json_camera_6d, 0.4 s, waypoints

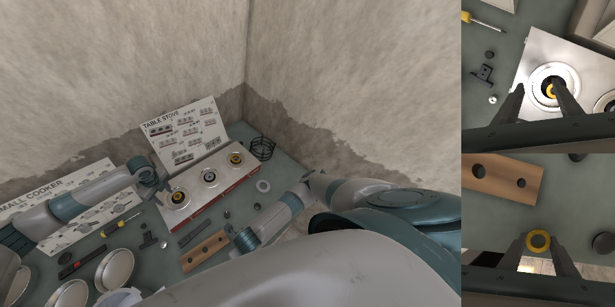R 52 441 689, 0 62 78, 79 -48 38, 49. L -316 211 742, 0 62 79, 39 -73 57, 59. Base. Camera 853, 0 -62 -78
{"right": {"position": [0.052, 0.441, 0.689], "rotation": [-0.619, -0.614, 0.490, 0.786, -0.485, 0.384], "gripper": 0.049}, "left": {"position": [-0.316, 0.211, 0.742], "rotation": [-0.922, -0.305, 0.239, 0.387, -0.725, 0.570], "gripper": 0.059}, "base": [0.000, 0.000, 0.000]}

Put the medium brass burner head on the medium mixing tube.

{"right": {"position": [0.023, 0.352, 0.674], "rotation": [-0.619, -0.613, 0.491, 0.785, -0.487, 0.382], "gripper": 0.040}, "left": {"position": [-0.425, 0.263, 0.712], "rotation": [-0.868, -0.389, 0.309, 0.497, -0.683, 0.535], "gripper": 0.063}, "base": [0.000, 0.000, 0.000]}
